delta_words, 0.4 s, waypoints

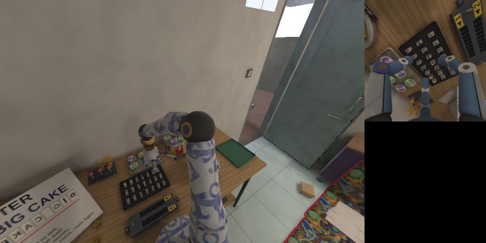R -172 612 462, 0 100 0, -55 0 -83, 59, tips 0 -38 147, 32 19 146, -32 19 147. Base. Camera 769, 0 55 84, 100 0 0

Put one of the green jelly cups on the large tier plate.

R right 0 open 1t500499500i500500500m500500500 B500565499
